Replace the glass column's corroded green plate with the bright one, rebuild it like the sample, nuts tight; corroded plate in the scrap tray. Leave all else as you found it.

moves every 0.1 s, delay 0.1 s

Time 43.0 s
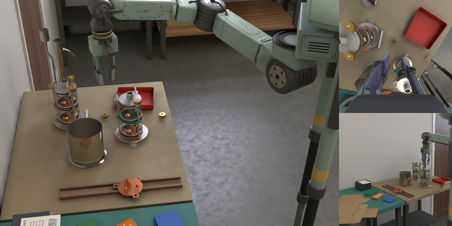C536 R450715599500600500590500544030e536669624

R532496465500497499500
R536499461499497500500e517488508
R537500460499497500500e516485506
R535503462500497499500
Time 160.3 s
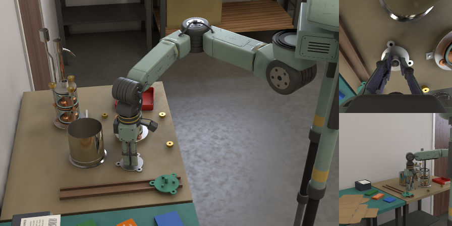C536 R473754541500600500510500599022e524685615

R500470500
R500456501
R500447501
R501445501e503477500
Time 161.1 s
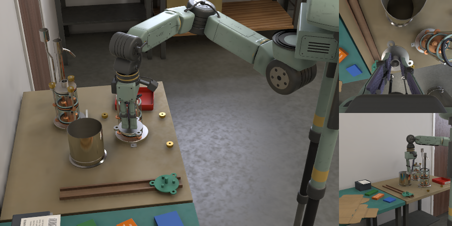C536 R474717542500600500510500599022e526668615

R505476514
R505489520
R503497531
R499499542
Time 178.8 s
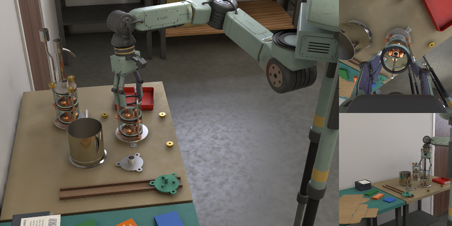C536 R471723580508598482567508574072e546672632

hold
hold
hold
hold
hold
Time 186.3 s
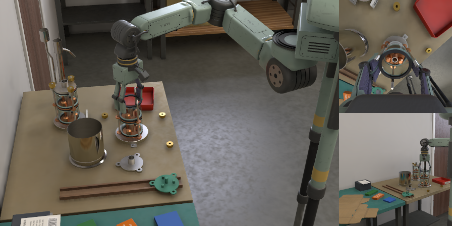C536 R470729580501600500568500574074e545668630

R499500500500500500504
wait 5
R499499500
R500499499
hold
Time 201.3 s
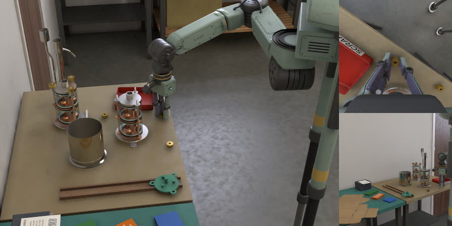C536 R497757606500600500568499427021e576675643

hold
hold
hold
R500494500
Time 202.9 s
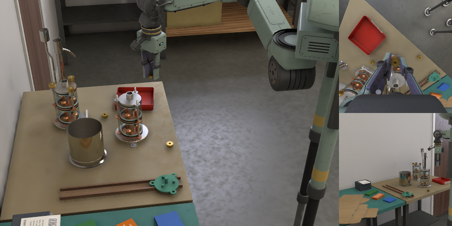C536 R487711598500600500574499433021e569653636

R469505478500498501500
R481508486
R492510495
R498506500500500500500
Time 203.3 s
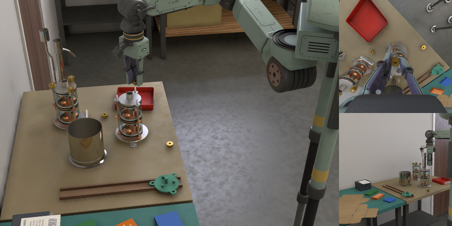C536 R475713589500600500576500435021e554654631

R500503500
hold
hold
R500502501
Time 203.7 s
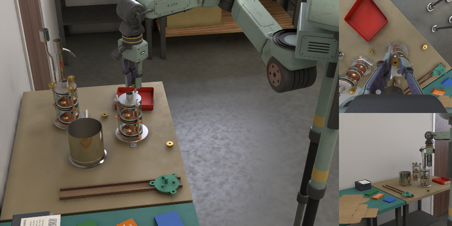C536 R474714589501600500576499435021e554655631

R500505501
R500506501
R500507500
R500507500
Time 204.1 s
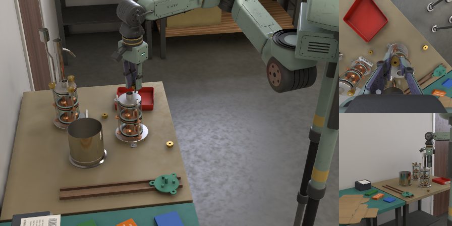C536 R474716589501600500576499435021e554656631

R500506500
R500503500
hold
hold
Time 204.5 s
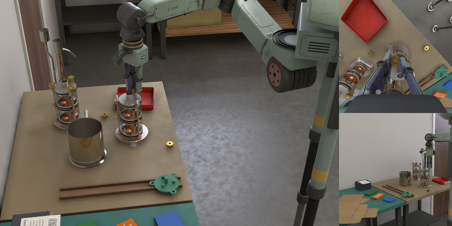C536 R475719589501600500576499435021e554657632

R499500500500512500500
R499500499500525501500
R499500499500537501500e501496499
R499500500500546500500e499505501
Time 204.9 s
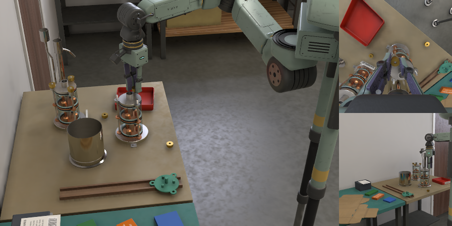C536 R475719589500600500557500418021e554655631

R499500500500550500500
R499500500500549500500e500495498
R499500500501542500500e499503501
R499500500501532500500e498508502
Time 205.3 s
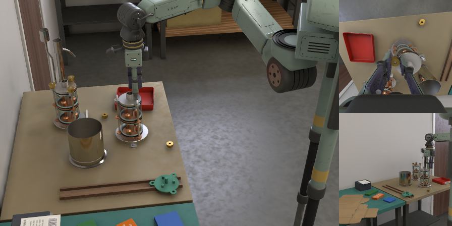C536 R474719589501600499498499400021e554655631

R499500500500519500500
R499500500500510500510
R499500500500504500505
hold
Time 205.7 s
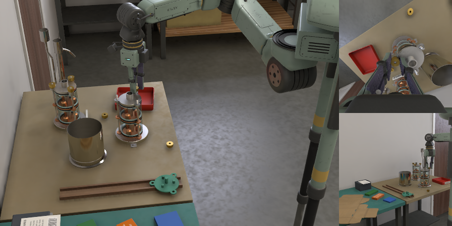C536 R474719589501600500465500406022e554657632

hold
R500500501
R494502505
R488503508
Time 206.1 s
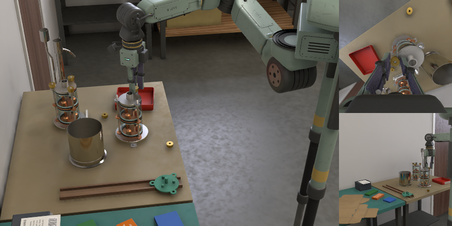C536 R474719589501600499464500407026e554657632

R486502505
R491501499
R504500493
R518500490
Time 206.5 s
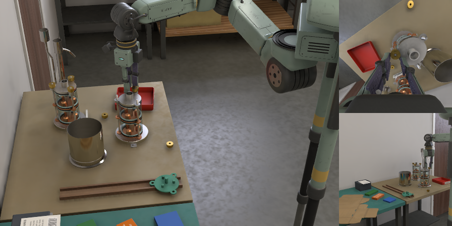C536 R469720591501600499464500407026e550658630

R525500488
R524499489
R514499497500500500500
R501499504
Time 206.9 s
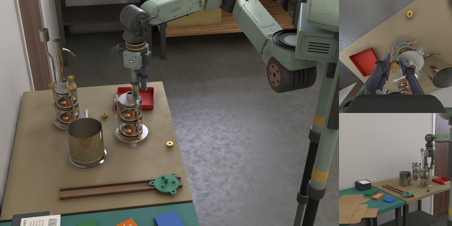C536 R479720587500600500464500407026e557656633

R490500509
R485501509
R483501508
R483500508
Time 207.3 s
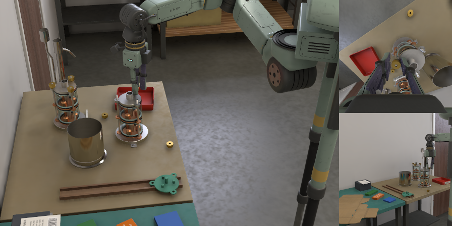C536 R474719590500600500465500406026e554657632

R485500503
R490500498
R504500493
R518500490
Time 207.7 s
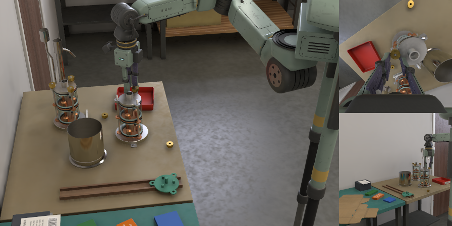C536 R469720591501600500464500407026e550658630

R525500487
R524500489
R514499497
R501499505
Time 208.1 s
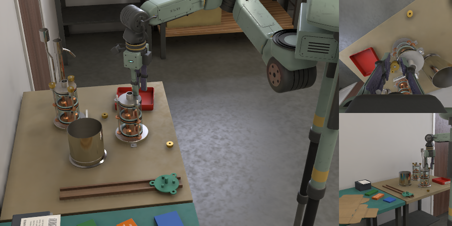C536 R478720587500600500464500407026e556656632

R490500509
R485501508
R483500508
R483500508
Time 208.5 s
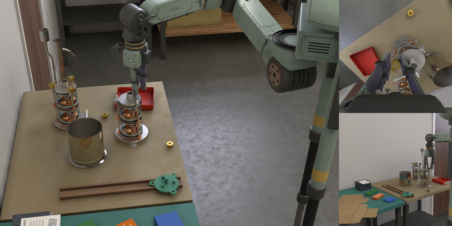C536 R474719590501600500465500406026e554657632

R485500504
R490500498
R504500492
R518500490
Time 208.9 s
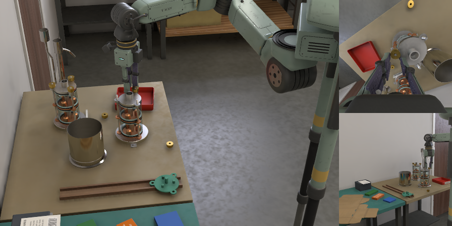C536 R469719591501600500464500407026e550657630

R526500487
R524500489
R513500497
R500499505
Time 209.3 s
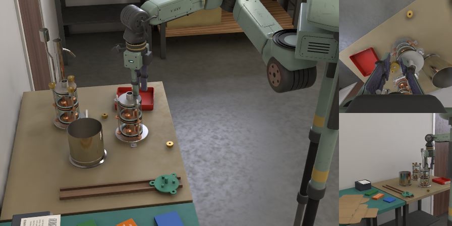C536 R478720587500600500464500407026e556656632

R491500509
R485500508
R483500508
R483500508
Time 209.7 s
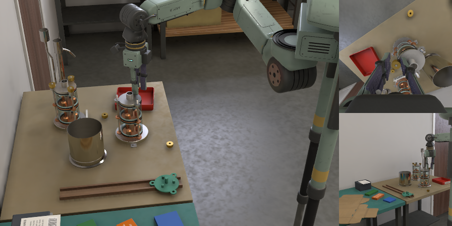C536 R474719590500600500465500406026e554657631

R485501504
R490500499
R505500492
R518500490
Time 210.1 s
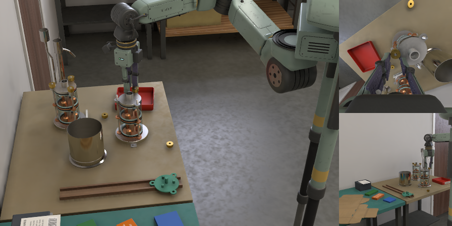C536 R469720591501600500464500407026e550657630

R525500488
R525499489e516499507
R514499497
R501499504
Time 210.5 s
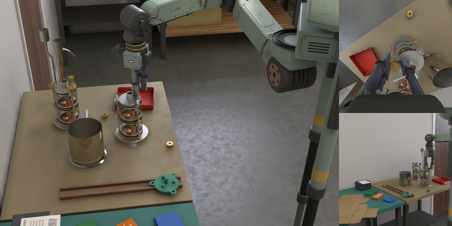C536 R478720587500600501464501407026e556656632

R490500509
R485501508
R483501508
R484501508
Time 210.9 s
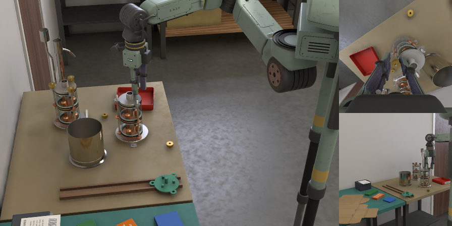C536 R474719590501600500465500406026e554657632

R485500503
R490500498
R504500493
R518500490
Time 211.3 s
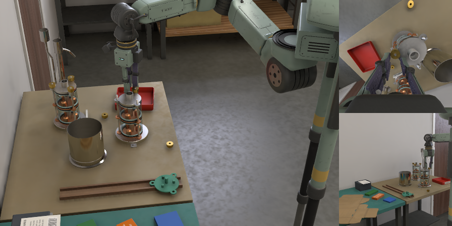C536 R469720591501600500464500407026e551658630

R525499488
R524499489
R513499497
R501499504
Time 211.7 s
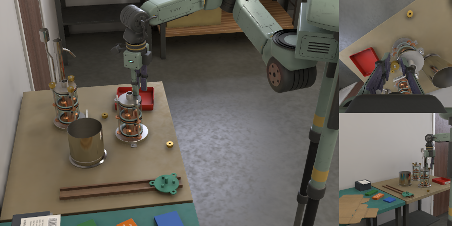C536 R479720587500600500464500407026e557656633

R490500507
R485501505
R489500502
hold
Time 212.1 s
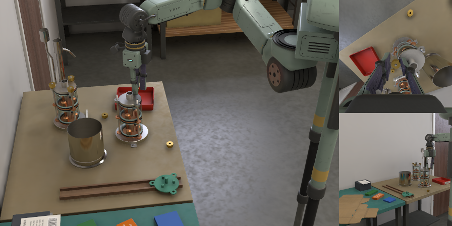C536 R475719589500600500464500407026e555657632

R500500500
hold
hold
hold
R494500505
